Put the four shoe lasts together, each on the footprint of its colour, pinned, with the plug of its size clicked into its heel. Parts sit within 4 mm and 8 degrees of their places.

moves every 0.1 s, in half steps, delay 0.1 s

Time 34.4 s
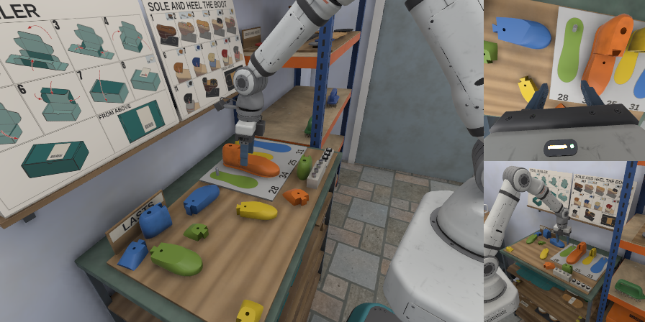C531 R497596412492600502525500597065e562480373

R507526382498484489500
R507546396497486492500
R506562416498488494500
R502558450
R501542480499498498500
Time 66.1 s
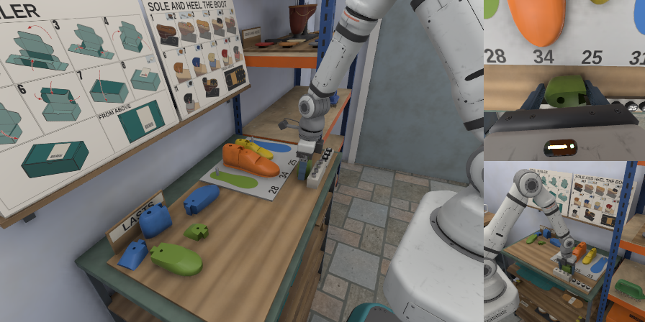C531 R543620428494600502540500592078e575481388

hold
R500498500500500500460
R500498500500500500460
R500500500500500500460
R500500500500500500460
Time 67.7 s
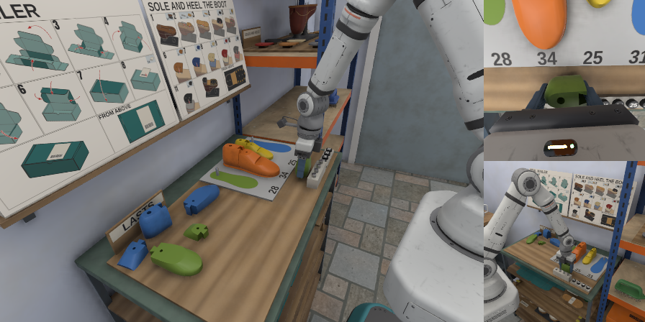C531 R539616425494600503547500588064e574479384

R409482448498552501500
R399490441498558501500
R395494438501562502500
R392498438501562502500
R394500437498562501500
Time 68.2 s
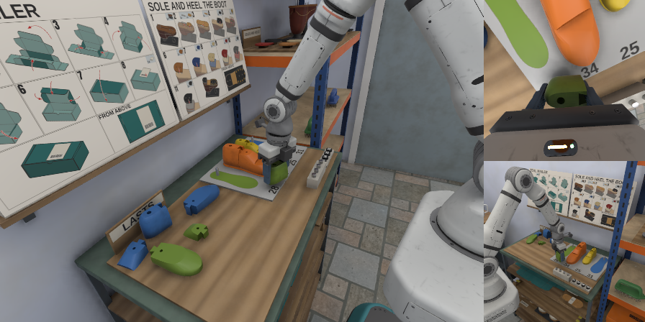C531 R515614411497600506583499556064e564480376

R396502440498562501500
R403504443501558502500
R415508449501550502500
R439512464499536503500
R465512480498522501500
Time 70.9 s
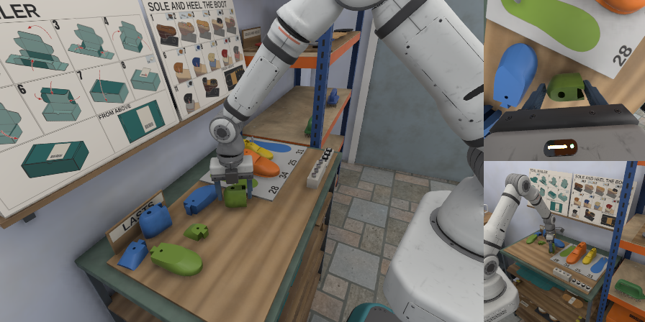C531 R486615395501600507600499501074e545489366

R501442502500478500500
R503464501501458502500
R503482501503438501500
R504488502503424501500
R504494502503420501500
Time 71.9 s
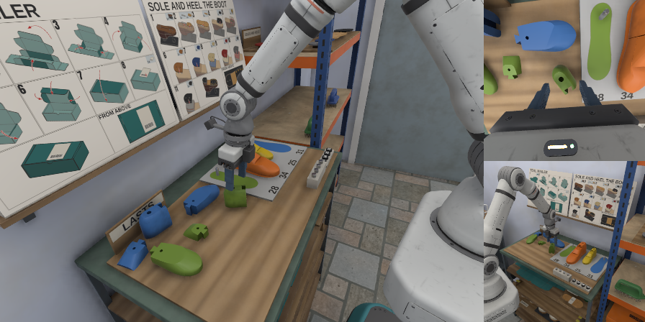C531 R488603395489599504542501591059e555481364

R504498499501436502500
R502500499501454502500
R502500499501474502500
hold
hold
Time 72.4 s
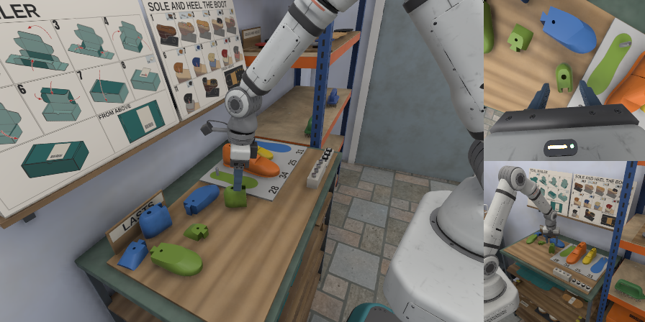C531 R489603395486599499498500600059e557480365

hold
R498518501
R498538501
R499562498
R499572498
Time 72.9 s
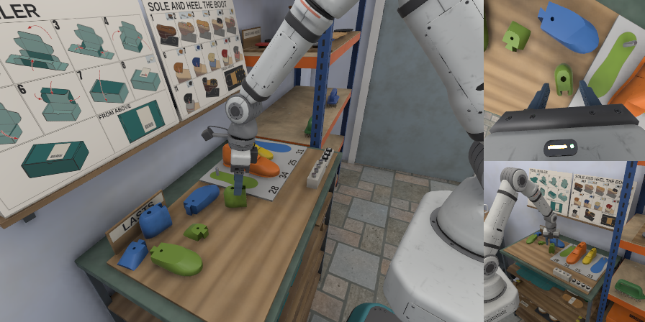C531 R489609395486599500499500600059e555482367

R500560500
R500538500
R502516499
hold
hold
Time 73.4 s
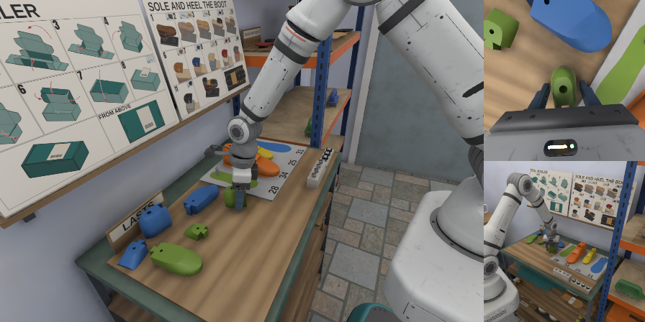C531 R489620395486599500499500600059e548488370

R501498502500502500460
R500500500499502498460
R500500500500500500460
hold
R502498499500500500460
R502498499500500500490
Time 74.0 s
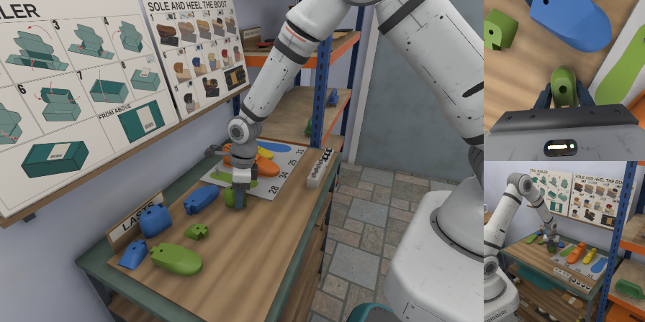C531 R489620395486599500499500600045e548488370

R500498500500500500490
R500498500498500501490
hold
R500500500500500500500
hold
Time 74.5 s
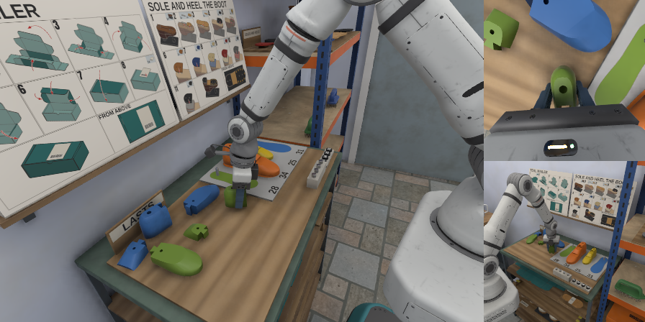C531 R489620395486599499499501600044e548488370

hold
hold
R499482503
R495464511500504500500
R484450537500516500500
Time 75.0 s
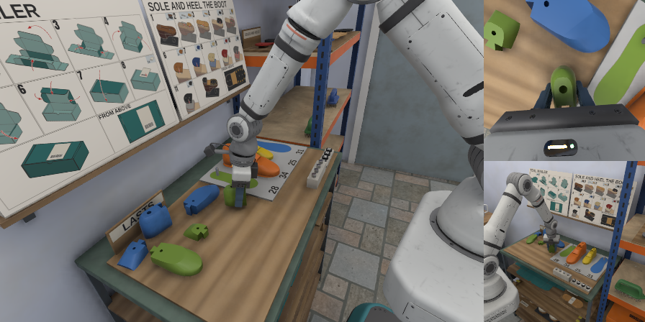C531 R488618395486599499500501600044e549488370

R471448568500528500500
R459458596500538500500
R453472609500544500500
R454486606500544500500
R459496596500540500500
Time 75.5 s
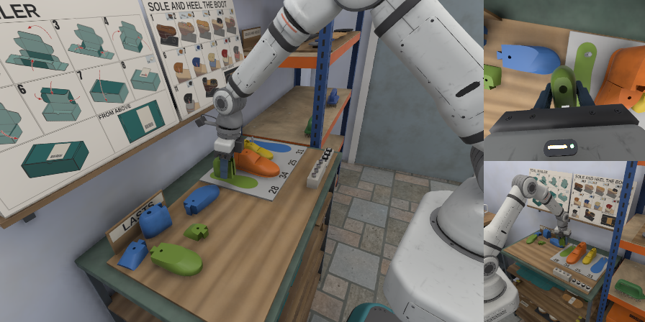C531 R479607417487599503531501595044e549490376

R471504568501528502500
R481510540503516501500
R492506517
R498502504500502500500
hold
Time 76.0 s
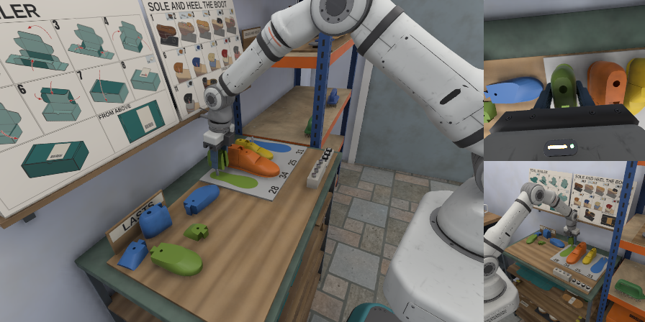C531 R473609431488599506548500588044e544499384

hold
hold
R502504499
R502510499501500502500
R499518498
R499524498
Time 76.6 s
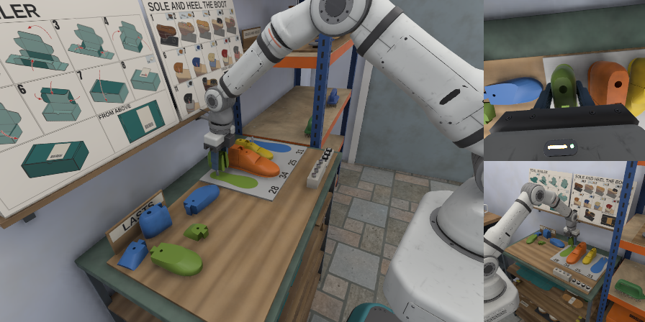C531 R473610431488599506548501588044e544500384

R500530500
R502534499
R502526499
R500512500
R500504500
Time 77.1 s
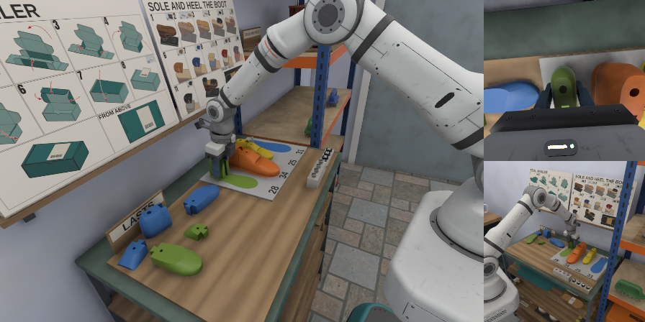C531 R473618430488599506548501588044e542503385

hold
hold
R502500499500500500510
hold
hold
hold
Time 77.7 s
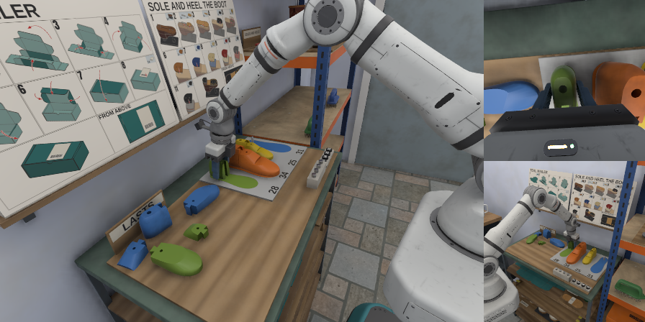C531 R473618430488599506548501588052e542504385

hold
hold
R500482500
R500462500
R500440500
R499426496500500500517
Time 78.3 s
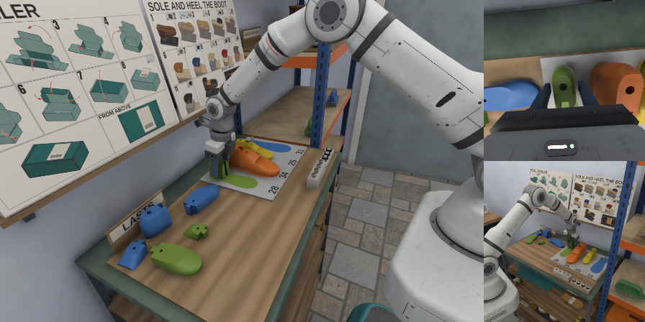C531 R473615430488599506548501588054e543502385

R493436476499498498500
R487454449
R477472416498496497500
R470484392498494494500
R468494382498492494500
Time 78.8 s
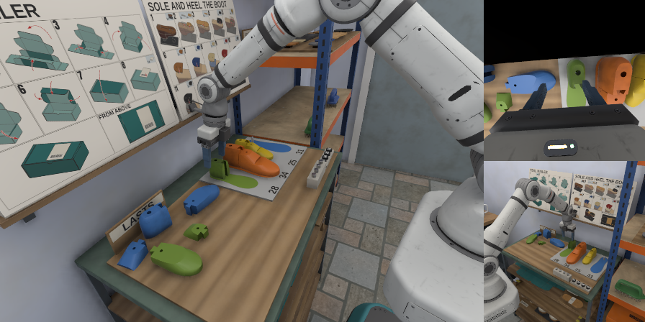C531 R470600420489599505547501588071e546494377

R468500379497492495500
R468502379497492495500
R467502377497492495500
R468504379497494495500
R468504382497494495500
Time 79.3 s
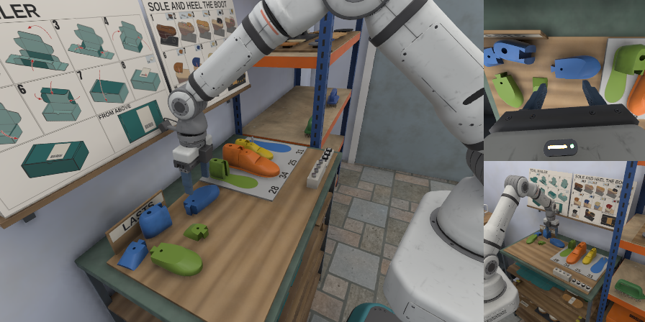C531 R461600387494600503540500592071e540492361

R467508380497492495500
R468516382497492495500
R472528391497494495500
R475538406497496495500
R483542439498496497500
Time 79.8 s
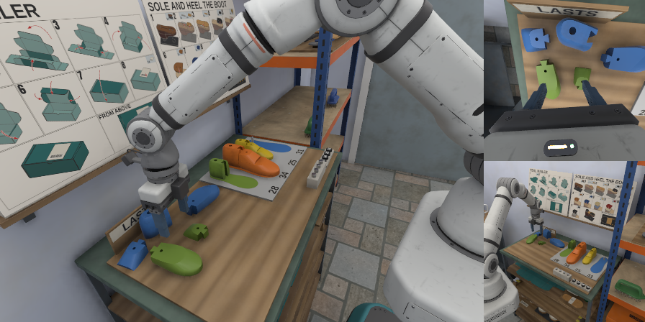C531 R453604355499600500534500594071e533497347

R494536473
R500520493
hold
hold
hold
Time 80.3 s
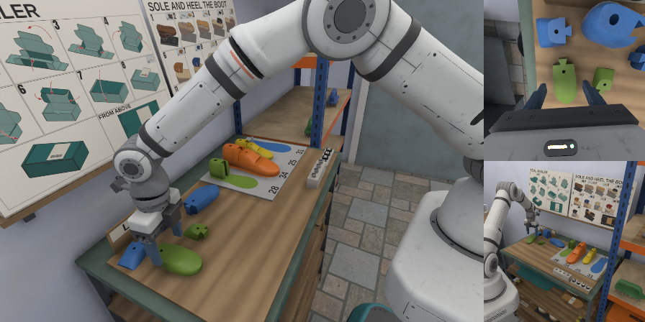C531 R451611347501600499533500595071e529502343

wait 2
R500508500
R501518502
R501534502
R500542500
R500536500
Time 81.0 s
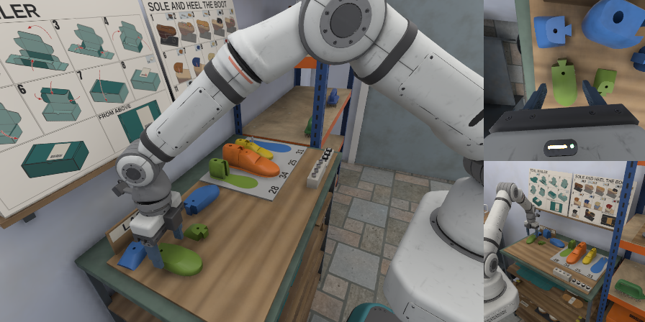C531 R451615347501600499533500595071e527504344

R500524500
hold
hold
hold
R502500499500500500460
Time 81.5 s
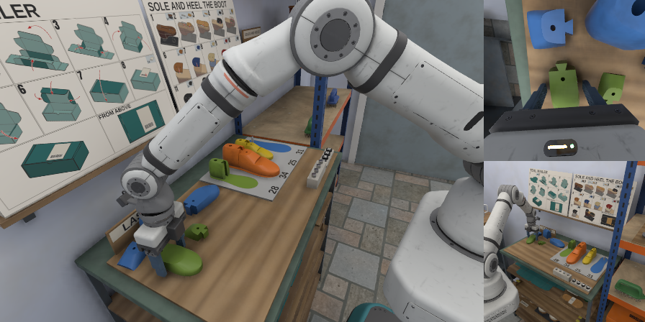C531 R451621347501600499533500595071e525507344

R500500500500500500460
R500500500500500500460
R500498500500500500460
R500500500500500500460
R500500500500500500490
R500500500500500500490
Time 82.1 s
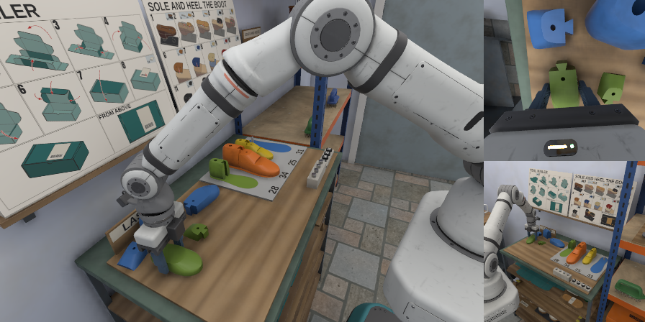C531 R451621347501600499533500595056e525507344

R500500500500500500490
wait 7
R501482502
R505462511
R520444540504502499500
R535438573506506498500
R546448597505506497500
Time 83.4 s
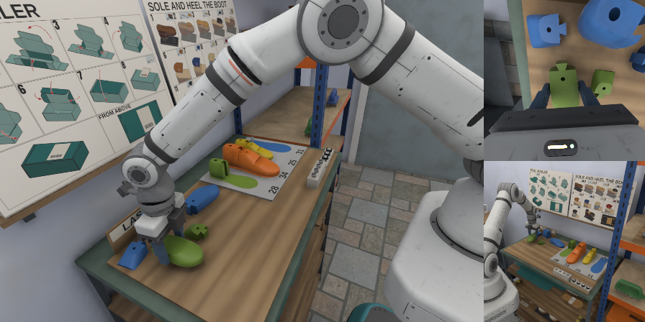C531 R452614351501600501533499594056e529502345

R553464609505506497500
R556476614508508497500
R557480616509508496500
R558482618509508496500
R557486619507508495500
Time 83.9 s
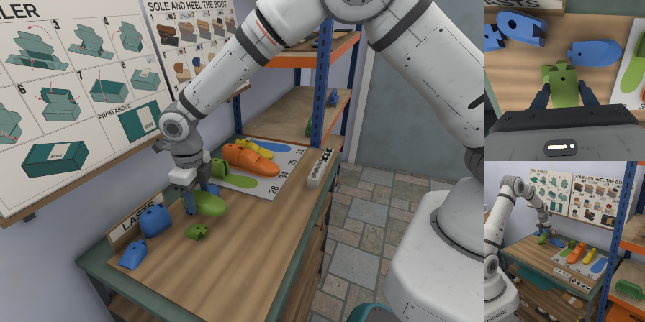C531 R466604380503600506539493592056e539493357

R555486617507508495500
R557488616508508497500
R555490613508508497500
R550492602508508497500
R536500575507504495500
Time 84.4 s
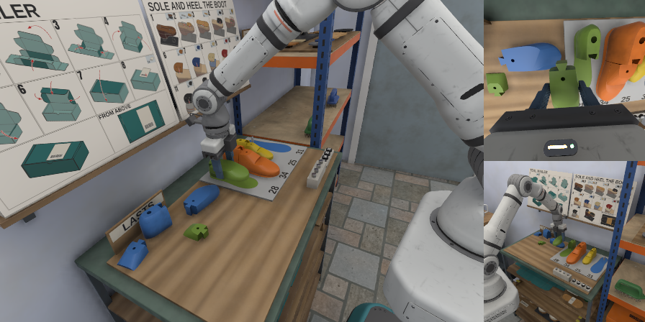C531 R482601411507599512546486588056e546490371

R522508546503502498500
R509506520
hold
hold
hold
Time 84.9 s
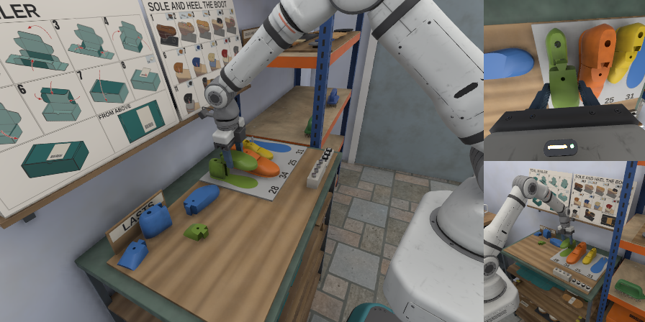C531 R487602423509599514548483586056e548491376

hold
hold
R501504497
R501506497
R499506498
R499504498
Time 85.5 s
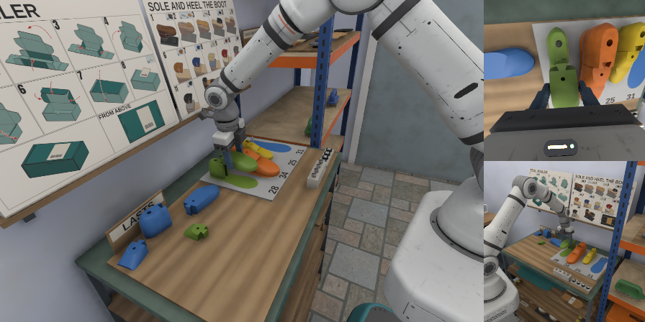C531 R487603423509599514548483586056e548491376

R498502497
R498502497
R499504498493500505500
R501506502486500507500
R502508503482500510500
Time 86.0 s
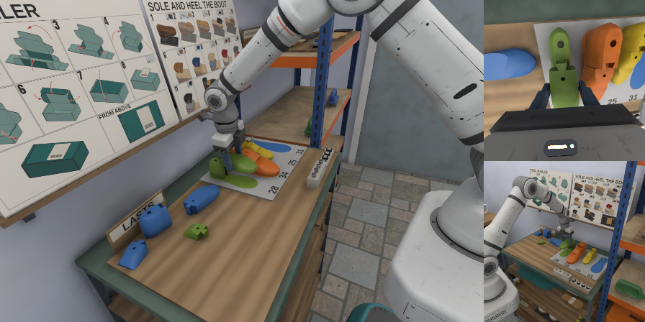C531 R486604422507599512548486586056e548492376

R501508502482500510500
R501506502487500506500
R501508502493500505500
R500522500
R500538500
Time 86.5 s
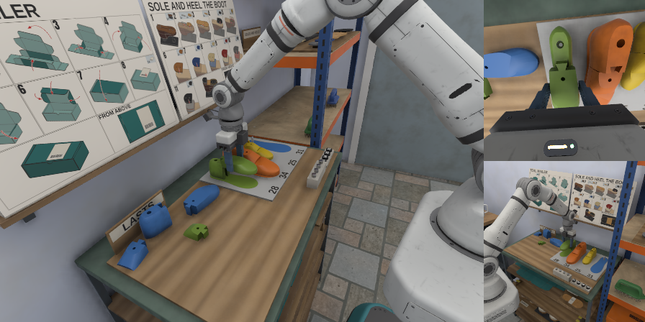C531 R487607423500600500549500587056e549493381

R500548500
R502546499
R502532499
R500518500
R500508500
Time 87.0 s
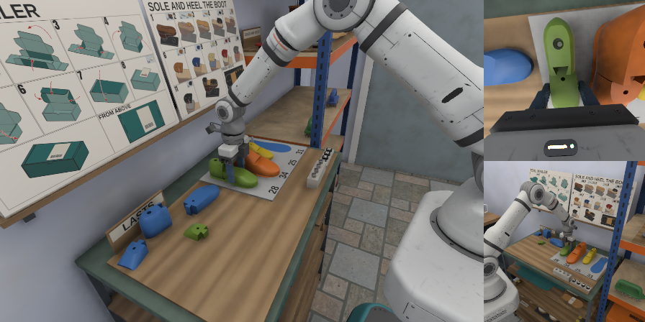C531 R487618423500600500549500587056e545498383

hold
hold
R502500499500500500510
hold
hold
R500500500
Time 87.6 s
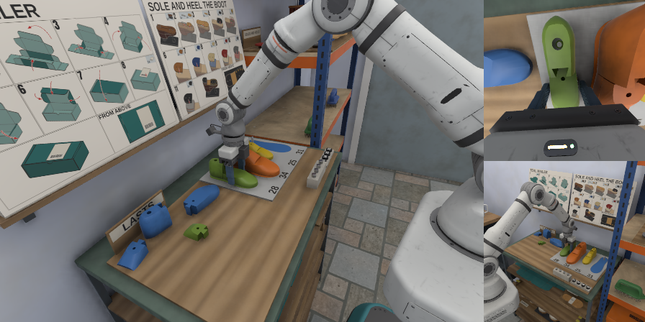C531 R487619423500600499549500587064e545499384

hold
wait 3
R500482500
R499464498
R499454498500498500500
R498456494500490500494
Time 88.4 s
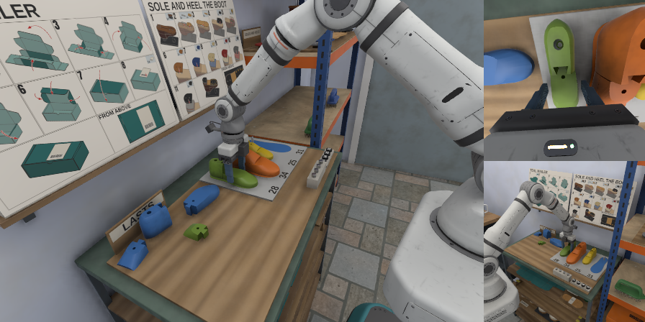C531 R487615423500600500549500587066e546497383

R493468478500468500500
R484480462499444498500
R480490453499428498500
R479494451500422500500
R481496450500420500500
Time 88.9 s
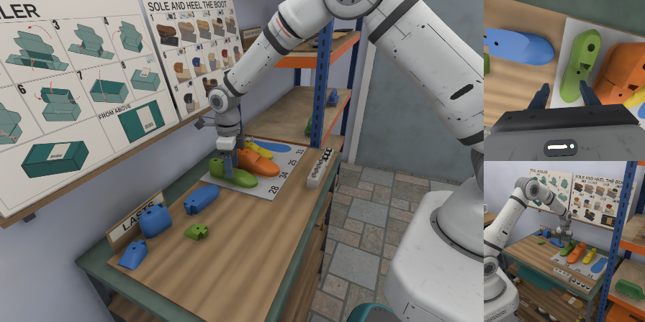C531 R484608416501600499513501599060e547493378

R480498449500420500500
R478500450500420500500
R478500450498420501500
R480500449498420501500
R481500450500420500500
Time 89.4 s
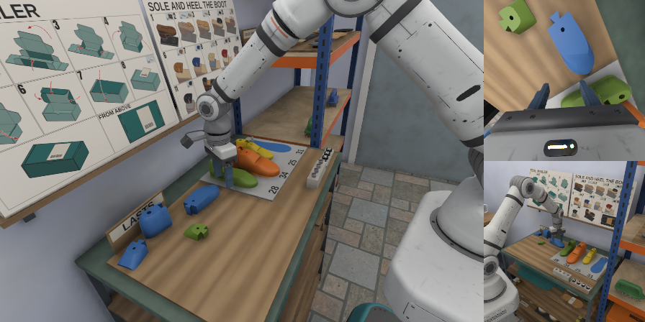C531 R478607402501600499441501581060e544492371

R481500450500420500500
R480500449500420500500
R480500449500420500500
R480498449500420500500
R480500449498420501500
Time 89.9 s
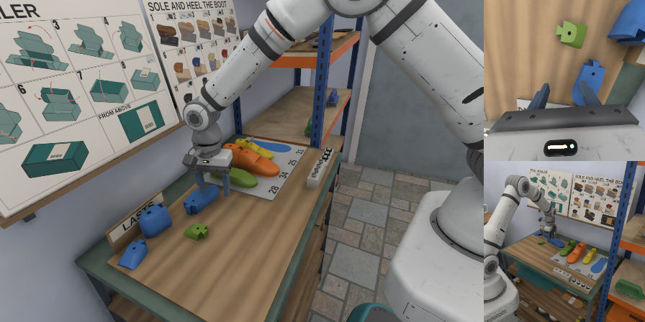C531 R473607388501600500402501518060e542492364

R479500451498422501500
R479502451500422500500
R480504449500420500500
R480510449500420500500
R480518453498426501500
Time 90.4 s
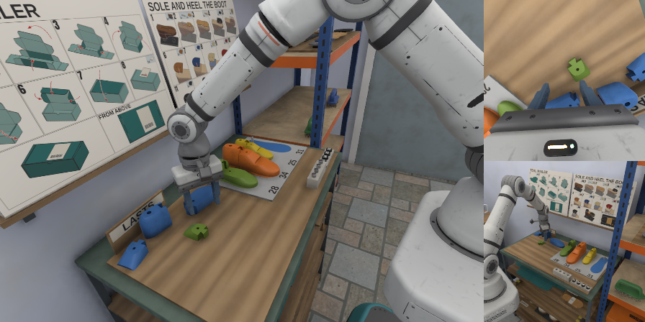C531 R467608374501600500416501446060e538493357

R485526467498446501500
R492526481500470500500
R497516492500486500500
R501506497
hold
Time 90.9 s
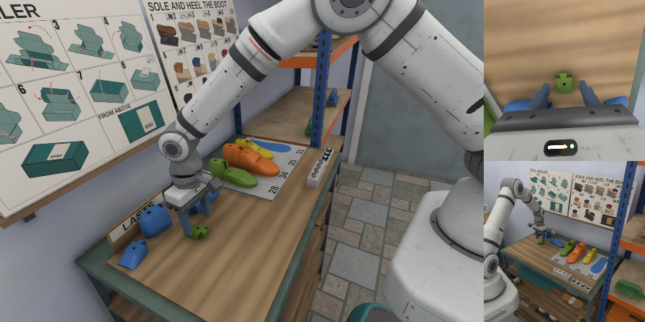C531 R464614367501600500446500416060e535496353

hold
R500506500
R501516502
R501526502
R500532500
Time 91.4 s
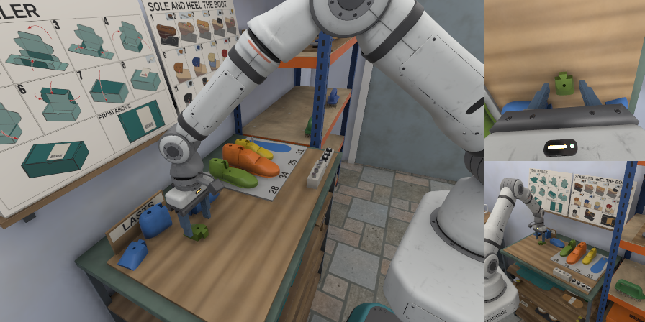C531 R464615367501600500446500416060e534497354

R500530500
R500522500
hold
hold
R502500499500500500460
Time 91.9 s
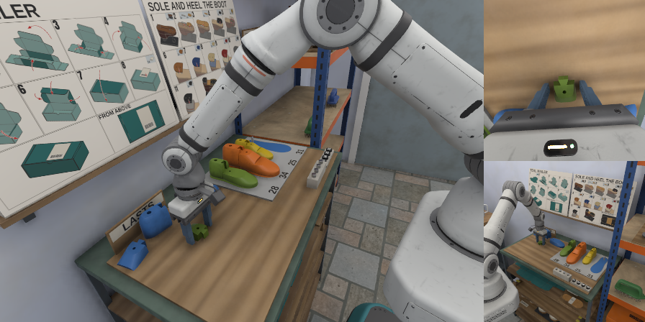C531 R464622367501600499446500416060e531500354

R500500500500500500460
R500500500500500500460
hold
R500500500500500500460
R500500500500500500490
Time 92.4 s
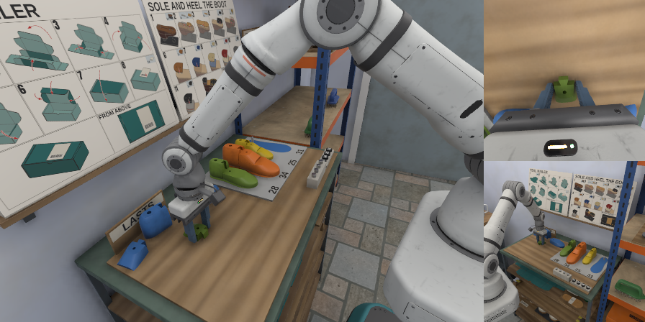C531 R464622367501600499446500416044e531500354

R500498500500500500490
R502498499500500500490
hold
R500500500
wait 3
R501482502500502500500
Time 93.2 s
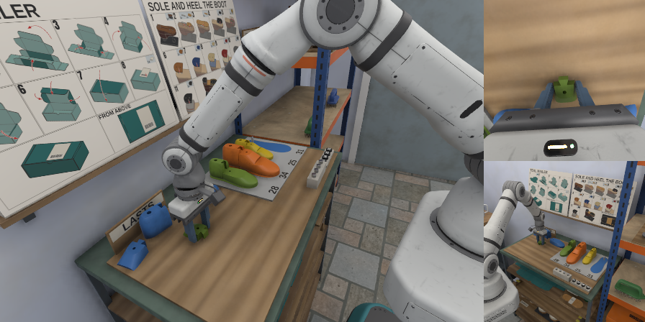C531 R464622367501600499446500416044e531500354

R502464506500508500500
R506448520498532501500
R510444537497556502500
R513454547498570504500
R513470551498576504500
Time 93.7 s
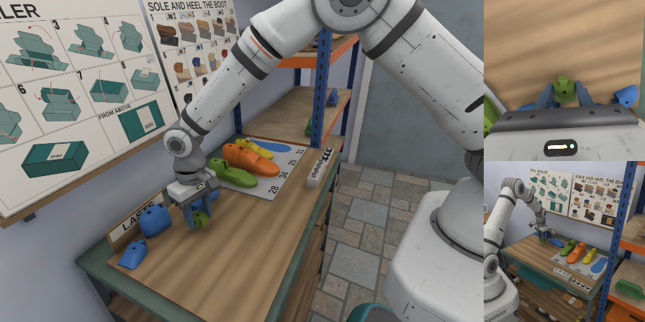C531 R465612371500600498428499430044e536495356

R513482551498580504500
R514486553499580503500
R514488553499578503500
R514492553501578504500
R513492554502578503500
